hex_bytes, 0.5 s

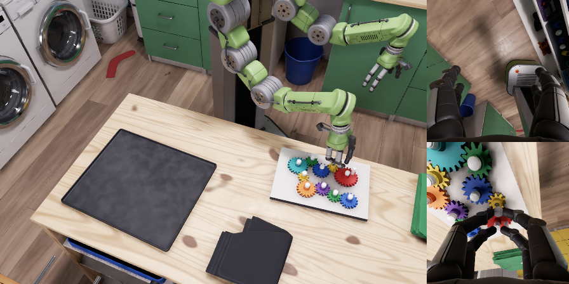R 403 1067 754, 17 97 -18, 71 0 71, 12, tips 18 -13 147, 18 16 147, -18 11 145, -18 -10 146. L 655 1052 1150, 0 100 0, -85 0 -52, 126, tips 18 74 147, 18 -74 147, -18 -74 147, -18 74 147. Base. Camera 1148, -3 78 62, 100 4 0

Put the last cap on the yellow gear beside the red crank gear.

80B7F27F87F27FA800FFF800800800800800800800800800800800800800800800800800800000800800800800800800800800800800800800800800800
